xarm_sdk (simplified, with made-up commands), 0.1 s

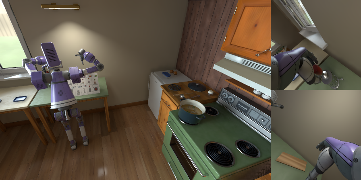R 359 -307 383, 17 0 -98, 98 0 17, 96, tips 15 -12 123, 21 106 124, 4 106 125, -13 107 122. L 583 199 219, 0 0 -100, -38 -93 0, 43, tips 15 -18 124, 24 -76 126, 7 -76 125, -10 -40 66. Base. Camera -1569 -266 1039, 77 -35 -53, -41 -91 2
right.set_servo_cartesian([358.6, -307.0, 383.5, 170.0, 0.1, 90.2])
right.set_gripper_position(850)
right.move_thumb(14.9, -12.0, 123.1)
right.move_index(21.1, 105.6, 124.2)
right.move_middle(4.0, 106.3, 125.3)
right.move_ring(-12.5, 106.7, 121.6)
left.set_servo_cartesian([583.1, 199.5, 218.6, -180.0, -0.2, -22.1])
left.set_gripper_position(376)
left.move_thumb(15.3, -18.1, 124.0)
left.move_index(23.7, -75.7, 125.7)
left.move_middle(6.6, -75.5, 125.2)
left.move_ring(-9.8, -40.3, 66.0)
base.move(0.0, 0.0, 0.0)

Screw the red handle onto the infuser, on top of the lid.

right.set_servo_cartesian([358.5, -306.8, 383.5, 170.0, 0.0, 90.2])
left.set_servo_cartesian([582.3, 198.8, 218.6, -180.0, -0.2, -7.1])
left.set_gripper_position(379)
left.move_index(23.7, -75.6, 125.7)
left.move_middle(6.7, -75.6, 125.2)
left.move_ring(-9.8, -40.6, 65.5)
